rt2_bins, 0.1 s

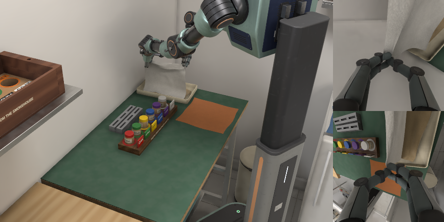R 582 -27 195, -22 36 -91, 49 -76 -42, 0, tips 0 -4 142, 12 6 145, -12 4 145. L 744 90 178, 59 -39 -71, -46 55 -69, 0, tips 0 6 142, 12 -2 144, -12 -5 145. Base. Camera -898 1148 1106, 68 -49 -54, -58 -82 2

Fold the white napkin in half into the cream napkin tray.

0 128 128 128 128 128 128 255 128 128 128 128 128 128 128 128 128 128 128 128 128 128 128 255 128 128 128 128 128 128 128 128 128 128 128 128
